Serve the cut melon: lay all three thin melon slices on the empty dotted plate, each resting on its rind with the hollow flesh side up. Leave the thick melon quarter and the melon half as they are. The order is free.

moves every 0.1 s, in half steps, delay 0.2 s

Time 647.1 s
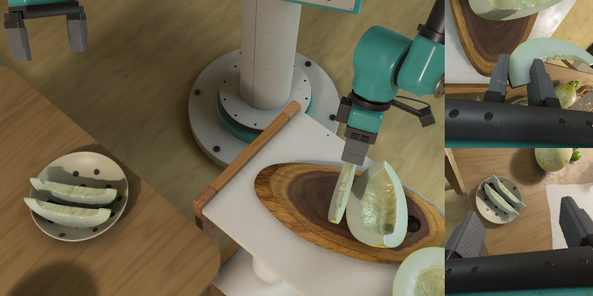C560 R429689406507570429434450444094 L555739384484588456470453417026

hold
L468494501494508500500
L435490502487518502500
L412488503484524504500
L403486503483528508500
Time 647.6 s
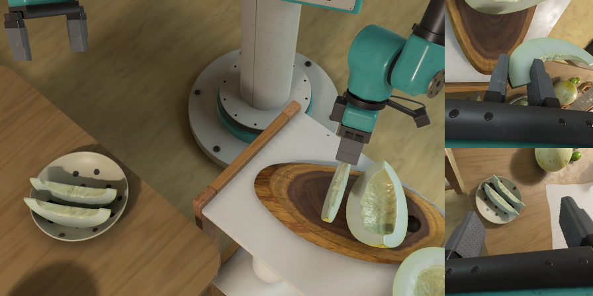C560 R429689406507570429434450444094 L545738384479585452464448423026

L401486503481530509500
L403490503482530511500
L405494504484532512500
L409496505486532511500
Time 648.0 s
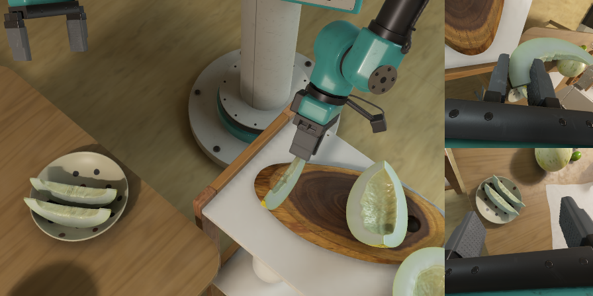C560 R429689406507570429434450444094 L526736385464578448453437438026

L410500507490532512500
L413500506492534512500
L415500506495536511500
L417500507496536507500
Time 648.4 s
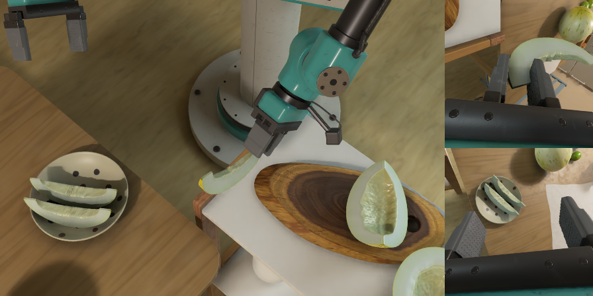C560 R429689406507570429434450444094 L506736386445569454446428456026

L417502507498534506500
L419504508499534504500
L419506508500536500500
L416506509501536496500
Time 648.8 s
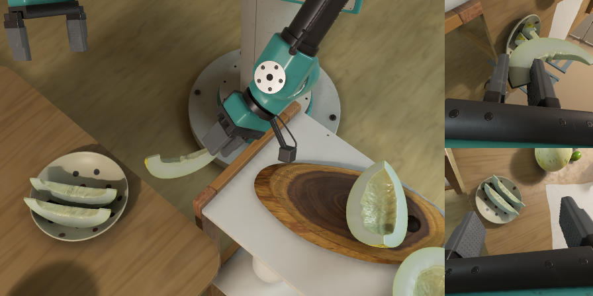C560 R429689406507570429434450444094 L485737388430566472439425475026

L414506508500536494500
L412506508500534492500
L412506510500532487500
L410508509497530482500
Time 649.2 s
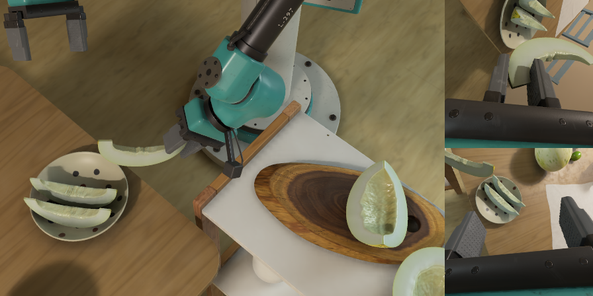C560 R429689406507570429434450444094 L469738390429570491431428490026

L406516508495528480500
L404530508494526477500
L419554506497520476500
L439576503499514475500
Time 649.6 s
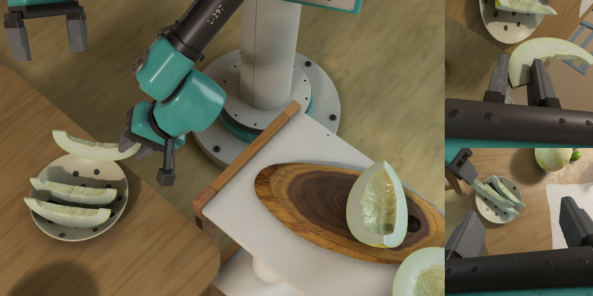C560 R429689406507570429434450444094 L446744392442582505419442511026

L466586501499508481500
L485584502499504489500
L498570499
L500552500500500500500
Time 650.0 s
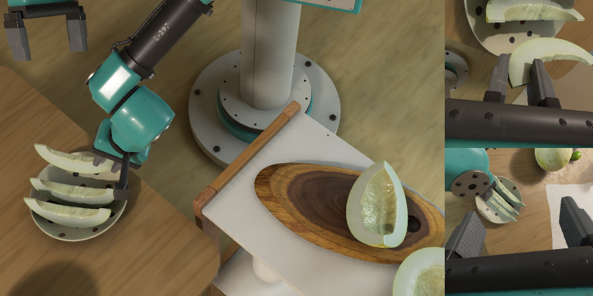C560 R429689406507570429434450444094 L439762392454588508413453515026

L500538500
L500528500
L500518500
hold
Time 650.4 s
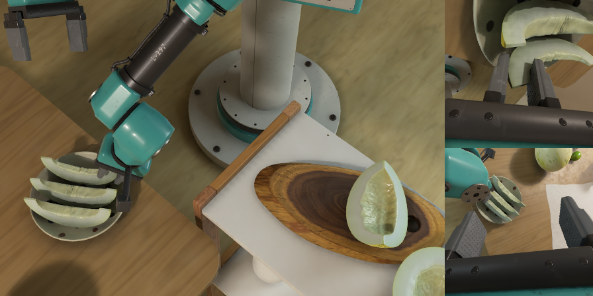C560 R429689406507570429434450444094 L439770392454588508413453515026

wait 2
L500502500
L500506500
L500510500
L500510500
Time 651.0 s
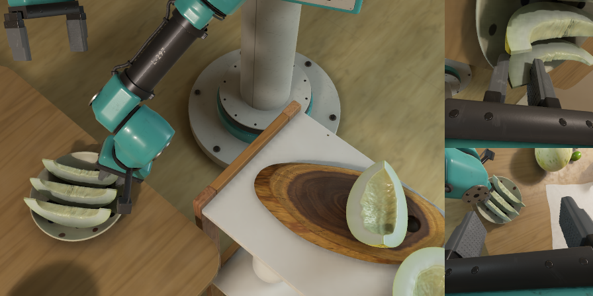C560 R429689406507570429434450444094 L439771392454588507413453515026

L500512500
L500498500
hold
hold
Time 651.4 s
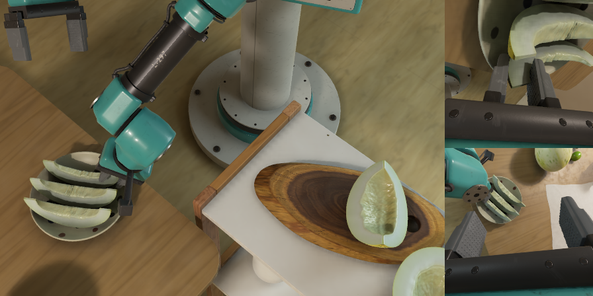C560 R429689406507570429434450444094 L439772392453588508413452515026

hold
hold
hold
L500500500500500500510
L500500500500500500507
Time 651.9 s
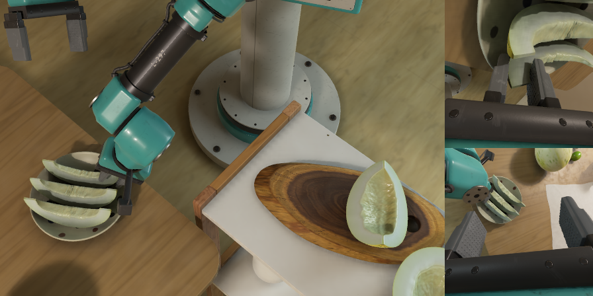C560 R429689406507570429434450444094 L439772392454588507413453515025

hold
hold
L504492499
L515476498
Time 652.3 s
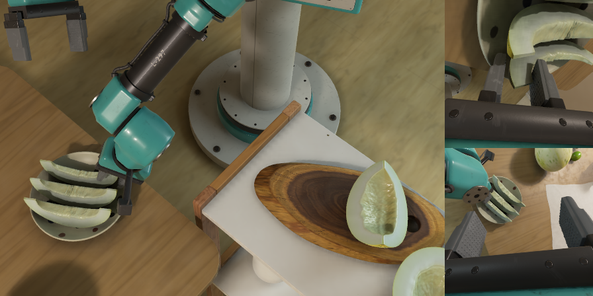C560 R429689406507570429434450444094 L439772392454588507413453515032

L524456497
L533438495
L537424494500500500540
L537414494500500500540
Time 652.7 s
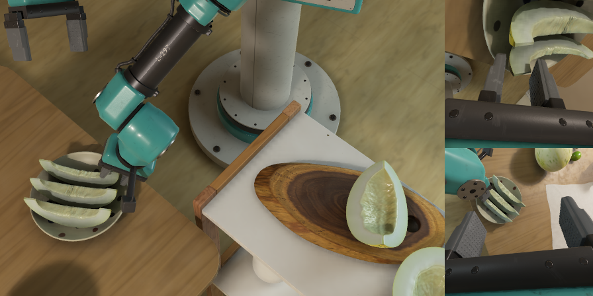C560 R429689406507570429434450444094 L443765392453588507413453515032

L533408495500500500540
L528412496502500499540
L521424498502502499540
L515442498500502500534
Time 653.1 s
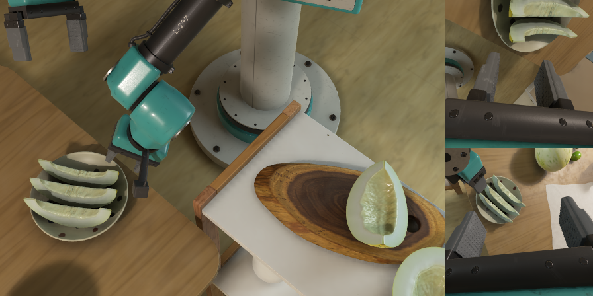C560 R429689407507570429434450444094 L451743390453588507413453515060

L509460498
hold
L500496500
hold
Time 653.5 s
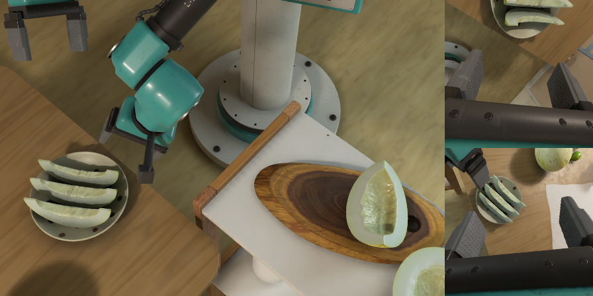C560 R429689406507570429434450444094 L454734390453588508413453516092

hold
hold
hold
hold
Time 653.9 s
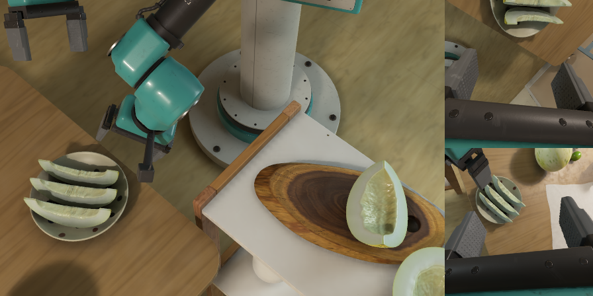C560 R429689406507570429434450444094 L454734390454588508413453516094

hold
hold
hold
hold
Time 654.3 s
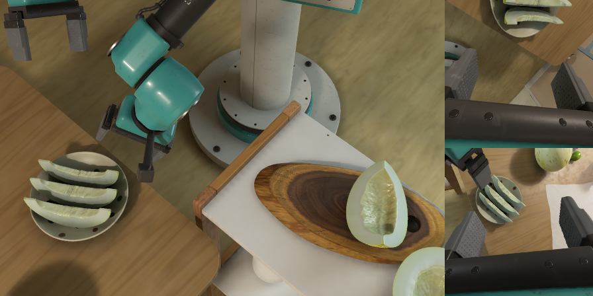C560 R429689406507570429434450444094 L454734390454588508413453516094

done
